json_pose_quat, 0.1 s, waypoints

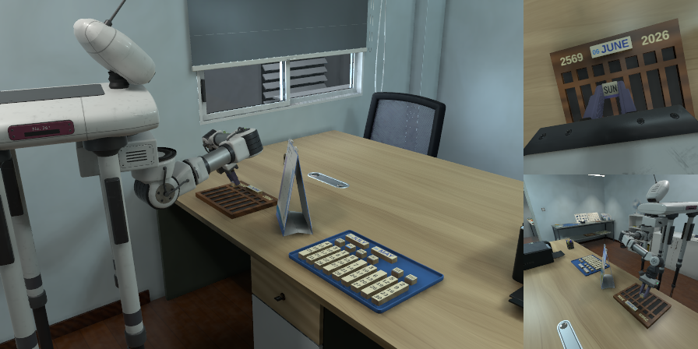R 636 512 834, 42 10 -90, 24 -97 0, 25. Base. Camera 64 -1351 1558, 33 88 -34, 93 -36 -3
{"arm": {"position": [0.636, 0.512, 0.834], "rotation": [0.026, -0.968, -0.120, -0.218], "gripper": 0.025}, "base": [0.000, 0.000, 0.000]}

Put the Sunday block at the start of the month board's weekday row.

{"arm": {"position": [0.651, 0.594, 0.834], "rotation": [0.032, -0.963, -0.123, -0.238], "gripper": 0.018}}
